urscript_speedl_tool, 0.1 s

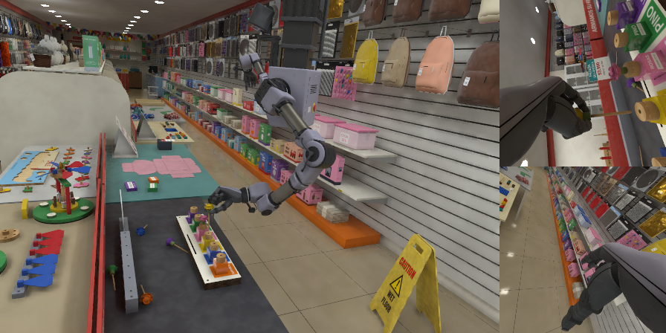R 4 136 2450, 14 98 16, 24 -19 95, 96, tips 15 -12 123, 26 105 124, 5 106 125, -16 106 122, -40 102 103. L -115 551 1210, -64 41 -65, 77 26 -59, 3, tips 15 -34 125, 22 -59 125, 5 -44 66, -12 -42 59, -28 -39 53. Base. Camera 745, 2 28 96, 100 -8 0

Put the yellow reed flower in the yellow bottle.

speedl(in_tool([0.000, 0.000, 0.000, 0.00, 0.00, 0.00]), a=5) # right
rq_move(0) # right
set_thumb([0.000, 0.000, 0.000]) # right
set_index([0.000, 0.000, 0.000]) # right
set_middle([0.000, 0.000, 0.000]) # right
set_ring([0.000, 0.000, 0.000]) # right
set_little([0.000, 0.000, 0.000]) # right
speedl(in_tool([0.007, -0.004, 0.001, 0.00, 0.00, 0.00]), a=5) # left
rq_move(255) # left
set_thumb([0.000, 0.000, 0.000]) # left
set_index([0.000, 0.000, 0.000]) # left
set_middle([0.000, 0.000, 0.000]) # left
set_ring([0.000, 0.000, 0.000]) # left
set_little([0.000, 0.000, 0.000]) # left
set_base([0.000, 0.000, 0.00])
